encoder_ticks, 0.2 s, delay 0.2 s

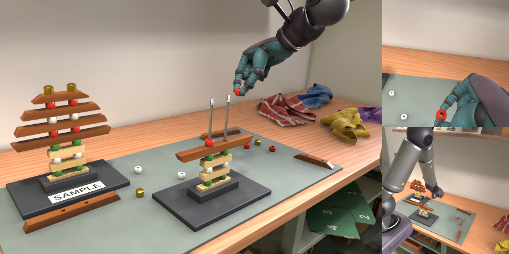R joints 50 32 41 128 -1 -13 8, 500 -13 239, 14 40 -90, 94 -33 0, 5, tips 16 32 124, 16 59 125, 7 44 63, -10 42 56, -22 41 51. Torso joints 851. Base. Camera 29 537 394, 71 -62 -33, -64 -77 4
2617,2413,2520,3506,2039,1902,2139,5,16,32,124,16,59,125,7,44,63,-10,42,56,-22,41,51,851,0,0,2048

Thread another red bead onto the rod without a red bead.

2524,2305,2542,3575,2116,1899,2172,0,16,41,121,17,50,122,7,44,63,-11,42,56,-21,41,51,851,0,0,2048
